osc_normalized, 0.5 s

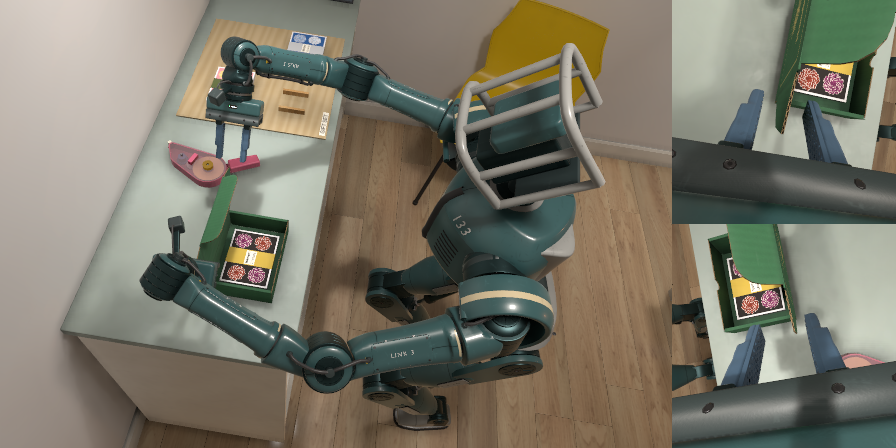R 590 -116 212, 4 56 -83, 100 -7 0, 40. L 612 131 151, -3 -55 -83, -100 6 0, 40. Camera 382 624 1103, -3 -55 -83, -99 -8 9

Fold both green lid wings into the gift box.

[0.055, 0.099, -0.326, -0.036, 0.013, 0.001, 0.27, 0.001, 0.016, 0.004, 0.020, 0.002, -0.001, 0.28]
